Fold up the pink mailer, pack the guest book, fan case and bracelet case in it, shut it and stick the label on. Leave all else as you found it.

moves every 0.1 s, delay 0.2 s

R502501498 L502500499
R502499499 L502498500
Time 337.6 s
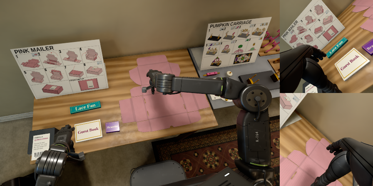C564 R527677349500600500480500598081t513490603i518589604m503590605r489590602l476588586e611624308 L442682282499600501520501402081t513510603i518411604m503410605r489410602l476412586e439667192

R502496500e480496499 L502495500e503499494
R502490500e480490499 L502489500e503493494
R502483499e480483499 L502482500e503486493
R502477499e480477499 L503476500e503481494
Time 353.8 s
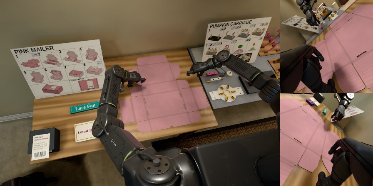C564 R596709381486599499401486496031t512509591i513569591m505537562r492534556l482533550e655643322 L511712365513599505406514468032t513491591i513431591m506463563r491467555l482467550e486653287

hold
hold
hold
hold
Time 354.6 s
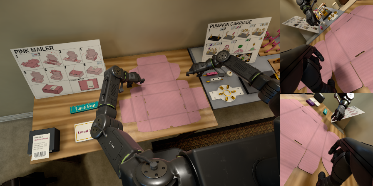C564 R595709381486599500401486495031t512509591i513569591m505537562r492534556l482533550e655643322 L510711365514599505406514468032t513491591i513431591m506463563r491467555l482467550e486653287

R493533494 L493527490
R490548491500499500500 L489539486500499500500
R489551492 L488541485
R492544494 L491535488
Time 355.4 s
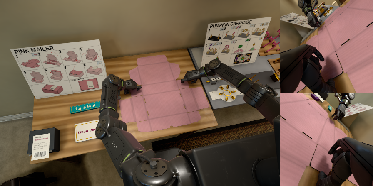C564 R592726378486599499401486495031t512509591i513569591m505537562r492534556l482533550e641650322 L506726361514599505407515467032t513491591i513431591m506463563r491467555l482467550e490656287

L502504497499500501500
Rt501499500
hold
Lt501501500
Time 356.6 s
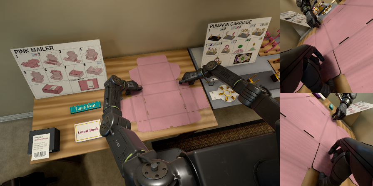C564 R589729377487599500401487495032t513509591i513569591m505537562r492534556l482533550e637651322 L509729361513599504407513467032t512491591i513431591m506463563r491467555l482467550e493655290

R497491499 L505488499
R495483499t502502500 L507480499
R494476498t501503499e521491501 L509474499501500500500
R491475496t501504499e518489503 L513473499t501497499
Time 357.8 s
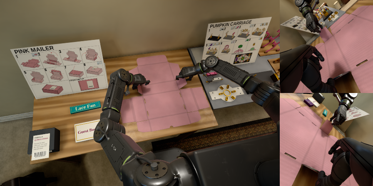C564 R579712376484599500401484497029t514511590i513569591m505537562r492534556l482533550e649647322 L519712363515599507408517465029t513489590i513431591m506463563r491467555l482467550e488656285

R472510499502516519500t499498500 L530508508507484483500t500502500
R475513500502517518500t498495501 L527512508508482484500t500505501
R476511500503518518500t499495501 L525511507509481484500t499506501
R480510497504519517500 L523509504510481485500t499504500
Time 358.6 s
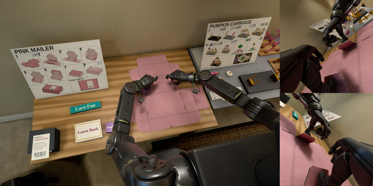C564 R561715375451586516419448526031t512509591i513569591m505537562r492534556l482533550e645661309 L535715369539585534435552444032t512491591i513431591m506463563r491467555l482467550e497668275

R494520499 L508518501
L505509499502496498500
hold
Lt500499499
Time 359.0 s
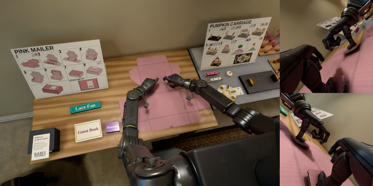C564 R558721375445579526429439534032t512508591i513569591m505537562r492534556l482533550e636669301 L538721371541579545447561441033t512492591i513431591m506463563r491467555l482467550e508672272

Rt501501499
R503490500499498498500 L500489498498502502500
R506469499497494493500e536478523 L496468496494506506500t501500500
R511455495495490489500t502500500 L493453491491510510500
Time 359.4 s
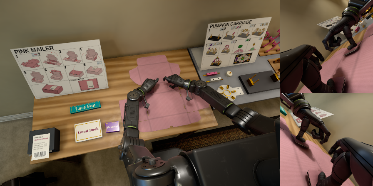C564 R558722375445579527429439534031t512509591i513569591m505537562r492534556l482533550e635669300 L539722371541579546448561441031t512491591i513431591m506463563r491467555l482467550e509672271

R516454489494489487500t501500500 L491451485490511511500
R523466481494488487500 L489461476490512511500
R530479475495487487500t499500500 L486475468491513511500
R537490467495485487500 L481486458492516511500
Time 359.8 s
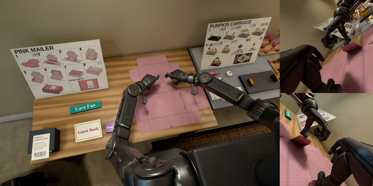C564 R560708373453586519419449529030t514510591i513569591m505537562r492534556l482533550e649661308 L536709368537586535437551442031t513491591i513431591m506463563r491467555l482467550e496669270

R543499459496483487500e534467507 L477496448492518512500
R548506453496482487500 L475503440492519512500
R549512449496482487500 L475510436492518512500e459481467
R548518448496484488500 L477516435493516511500
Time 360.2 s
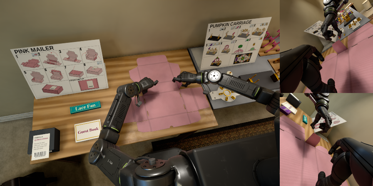C564 R572704363463593509409462517030t513510591i513569591m505537562r492534556l482533550e664649312 L530704354530593522423538449031t513491591i513431591m506463563r491467555l482467550e484664266

R545525447497487489500 L479523435494512510500
R543530447498490490500 L482528435495510509500
R542534446499492491500 L483532435496508508500
R539534449499493491500 L485531439496507507500
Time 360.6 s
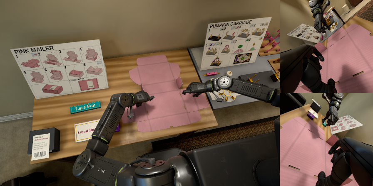C564 R585708349474596502404474504030t513510591i513569591m505537562r492534556l482533550e675643307 L523708336523597512413526459031t513491591i513431591m506463563r491467555l482467550e473659255

R536532453499494492500 L487529444497506507500
R528525464499496494500 L491523457497505505500
R518516479 L495515473498503504500
R510509491
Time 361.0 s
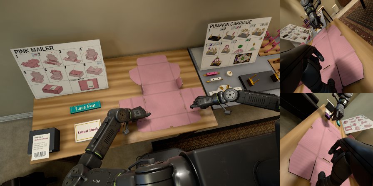C564 R597718333484599500401484497030t513510591i513569591m505537562r492534556l482533550e682641300 L518718317516598507408517465031t513491591i513431591m506463563r491467555l482467550e468656243

hold
hold
hold
R502512498499499500500e491505509 L502510499
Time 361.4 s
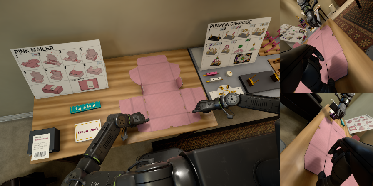C564 R601722327486599500401486495030t513510591i513569591m505537562r492534556l482533550e684640298 L516722310513599505407514467031t513491591i513431591m506463563r491467555l482467550e467654240

R500521496e488510508 L502519499
R500526496e485514508 L503523499
R499524497 L504520499
R498516499 L506513499
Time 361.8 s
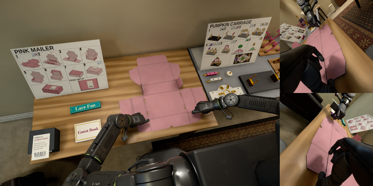C564 R601724327487599499401487495030t513510591i513569591m505537562r492534556l482533550e683641298 L516724310513599505407514467031t513491591i513431591m506463563r491467555l482467550e468655240

R496510499 L508507500
R495505499 L510503500
R494505499 L511502501
L510501501
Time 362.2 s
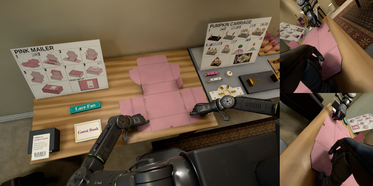C564 R599729326487599499401487495030t512510591i513569591m505537562r492534556l482533550e680645298 L517729310513599505407514467031t513491591i513431591m506463563r491467555l482467550e470658240

R498503500t501500500 L507500500
R499496500 L506493500
R498488500 L507485500t500498500
R497480499 L509477500t500497499
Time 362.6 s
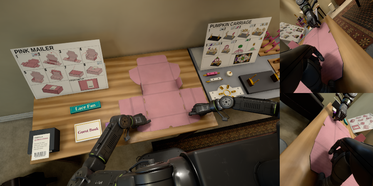C564 R598729325487599499401487495032t512508591i513569591m505537562r492534556l482533550e680645299 L519729310512599505407513467033t513493591i513431591m506463563r491467555l482467550e471658241

R494476498 L512474500t500496499
R491476498t501504499 L515474500t500495498
R487478498 L519476501
R484480498t501505498 L522478502t501494498
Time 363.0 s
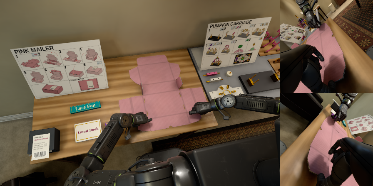C564 R597722325487599499401487494034t512506592i513569591m505537562r492534556l482533550e681642300 L520722311512599505407513467034t512494592i513431591m506463563r491467555l482467550e469656241

R481483497500500502500t501506498 L525481503500500498500
R478486497500502506500t501506498 L528485504501498495500
R476490498500505510500t501506498 L530489505503495490500t501496499
R474497500500509515500 L532495507504492486500
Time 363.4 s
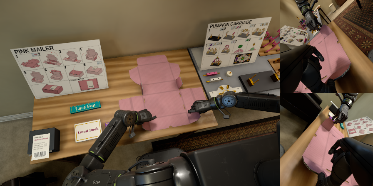C564 R592714324487599500401487495032t513508591i513569591m505537562r492534556l482533550e682639302 L525714312512599505407513467031t512490591i513431591m506463563r491467555l482467550e468656242

R473505501500513517500t501502499 L534501508506488483500
R475510504501516518500t501498500 L533506510507486483500t501502500
R476514506502517518500t500495501 L530510511507483483500t500504501
R477511506503518519500t500496501 L527511511508482484500t499508501
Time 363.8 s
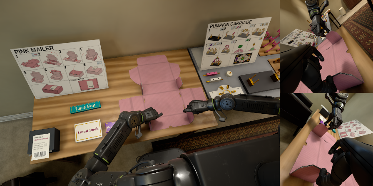C564 R583711323474597502403474504025t514516589i513569591m505537562r492534556l482533550e681641302 L535711314525596512413528460024t514483589i513431591m506463563r491467555l482467550e471658241

R479511504504518519500t499496500 L525508509509481485500t500504501
R483515503505518519500t499497500 L523509507510481486500t500504500
R487520503506517518500 L520514507511481487500
R489526505506516516500t500498500e472540472 L516521508510483489500
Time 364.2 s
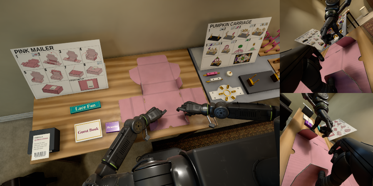C564 R572714324457590511413456522030t513510591i513569591m505537562r492534556l482533550e678648298 L543714319537589527428546448031t513490591i513431591m506463563r491467555l482467550e479665235

R490530505506514513500e470538476 L513526507509485491500t500501500
R493525503 L509522505506490494500
R496518501503505504500 L507515501
Lt499499499
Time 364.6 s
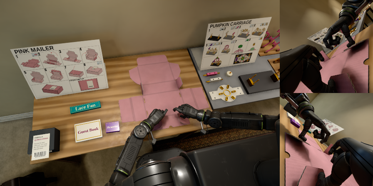C564 R568720325446581524427441533032t513508591i513569591m505537562r492534556l482533550e672657293 L547720322541580543445560442033t513492591i513431591m506463563r491467555l482467550e492671228

R501506501
Rt501501499
Lt502500500
hold
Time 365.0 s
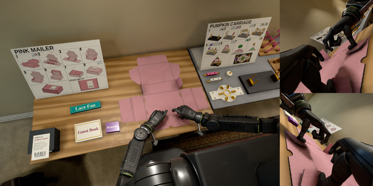C564 R567722325445579527428439534032t512508591i513569591m505537562r492534556l482533550e670660291 L548722321541579546448562441031t511491591i513431591m506463563r491467555l482467550e499673226

hold
Rt502500500 Lt503501500 B496500500
B483501500
L503503501 B469502500
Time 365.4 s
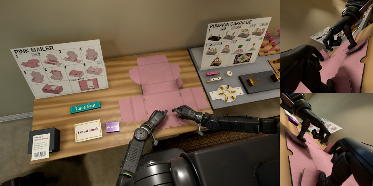C564 R567722325446580527428439534031t512510591i513569591m505537562r492534556l482533550e670660291 L548722321541579546447561441031t511490591i513431591m506463563r491467555l482467550e499673226

Rt504498500 Lt506504500 B462502500
Rt506496500 Lt507505500 B467502500
Lt507505500 B481501500
Rt504498500 Lt505504500
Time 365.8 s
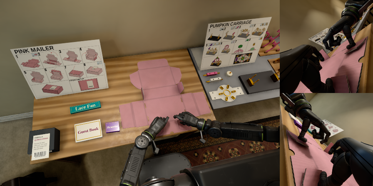C564 R569722313446580527428439534030t511511591i513569591m505537562r492534556l482533550e671660281 L549722309540579546447561441029t511489591i513431591m506463563r491467555l482467550e500673216

hold
hold
R501507502500500501500 Lt500500499
Rt498500499 Lt499499499
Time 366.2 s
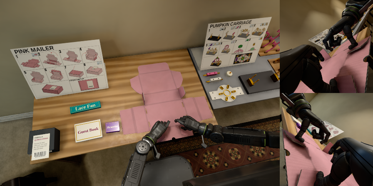C564 R569722310445580526428439534032t516508591i513569591m505537562r492534556l482533550e672660276 L550722307541579546447561441034t517493591i513431591m506463563r491467555l482467550e501673211

Rt498500499 Lt498499499
Rt498500499 Lt498499499
Rt498500499 Lt497499499
R501506503t498500499
Rt497500499 Lt497499499
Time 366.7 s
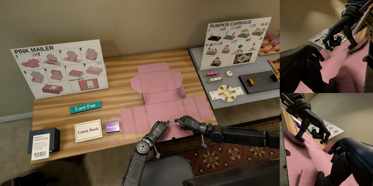C564 R569722310446580526428440535031t515509591i513569591m505537562r492534556l482533550e672660276 L550722306540579546447561441033t516492591i513431591m506463563r491467555l482467550e500673211

Lt497499499
Lt497500499
hold
R503498504499499498500 L500493502499501501500
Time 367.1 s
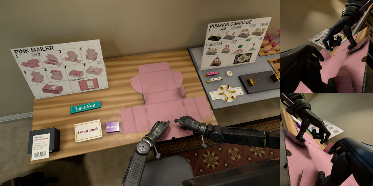C564 R569722310446580526428440535030t513510591i513569591m505537562r492534556l482533550e672660276 L550722306540579546448561441031t513490591i513431591m506463563r491467555l482467550e500673211

R504484505498496495500 L499477503496505504500
R505466503497493493500t498499500e499516450 L498460502494508506500e441475517
R506458502496490492500e492522441 L494452501493511508500
R507462505496489490500t501499500e483524450 L490454500492511509500t501501500
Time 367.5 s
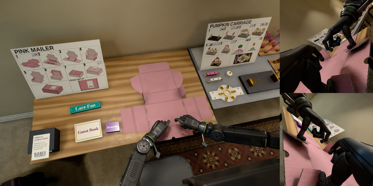C564 R569719311448582524426443535030t512510591i513569591m505537562r492534556l482533550e673660274 L549719307540581543445559440031t511490591i513431591m506463563r491467555l482467550e497672212

R505476512497488490500t502500500e477521481 L484463503491513510500
R496490519498485491500e473515516 L477474509492515511500
R484505529499481492500e464512543 L469486514493519512500t501500500
R473517535499478493500 L462495519494520512500
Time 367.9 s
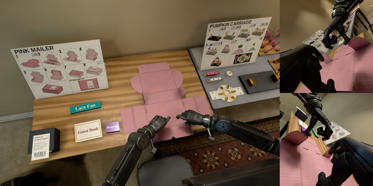C564 R570707312455588515416453528031t512509591i513569591m505537562r492534556l482533550e674663262 L544706307536588531433548443031t512491591i513431591m506463563r491467555l482467550e483666218

R467524538499476493500 L458500520494521512500
R465528538499475493500 L457503520494521511500
R469531533499478493500 L457504519494522511500
R476535526500483495500 L458507519494521511500
